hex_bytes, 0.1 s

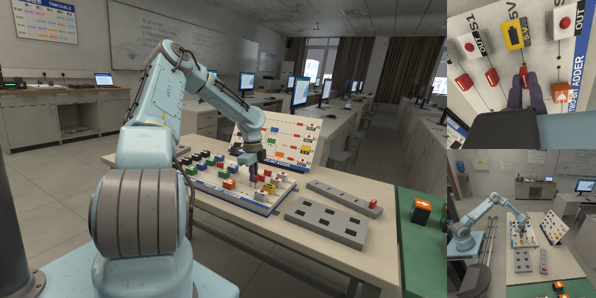R 135 344 780, 16 98 -10, -56 1 -83, 11. Base. Camera 415, 2 31 95, 100 -7 0

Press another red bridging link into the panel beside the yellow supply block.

7F7800832800800800FFF800800800
